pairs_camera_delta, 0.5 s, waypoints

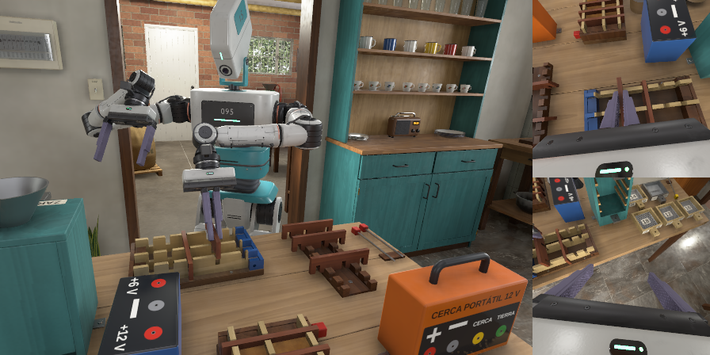R -429 -54 943, -15 95 -28, -98 -10 18, 128. L -126 142 792, 14 96 -22, -94 6 -33, 9. Base. Camera 486, 4 -95 -31

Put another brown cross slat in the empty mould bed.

R: position x=+0 y=+0 z=+0 | L: position x=-1 y=+21 z=+8 rotation rx=+0.3 ry=+0.2 rz=-0.4 grip=-9 | base forward=+0 left=+0 turn_left=+0.0
